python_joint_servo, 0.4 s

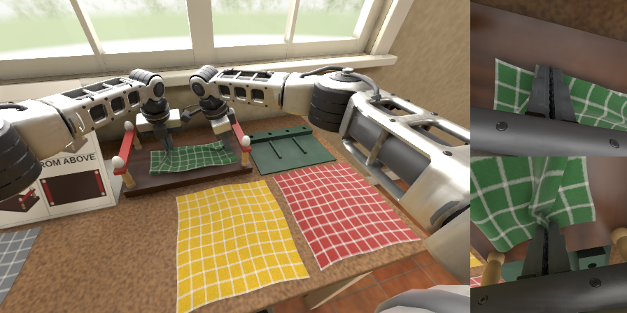R joints 88 15 -94 59 81 -95 -44, 562 -144 43, -1 -23 -97, 100 -4 0, 3. L joints 88 0 -95 39 87 -77 38, 618 34 42, 18 -1 -98, -4 -100 0, 2. Torso joints 309. Base. Head -18 42. Camera 118 -26 409, 71 -23 -67, -31 -95 0
right.servo_j([1.531, 0.264, -1.634, 1.024, 1.418, -1.651, -0.770])
right.gripper.move(0.003)
left.servo_j([1.536, -0.004, -1.662, 0.681, 1.511, -1.346, 0.659])
left.gripper.move(0.002)
torso.move(0.309)
base.move(0.000, 0.000, 0.000)
head.move(-0.315, 0.734)

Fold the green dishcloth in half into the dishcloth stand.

right.servo_j([1.524, 0.236, -1.632, 0.945, 1.417, -1.644, -0.813])
right.gripper.move(0.027)
left.servo_j([1.533, 0.024, -1.660, 0.704, 1.507, -1.340, 0.655])
left.gripper.move(0.027)
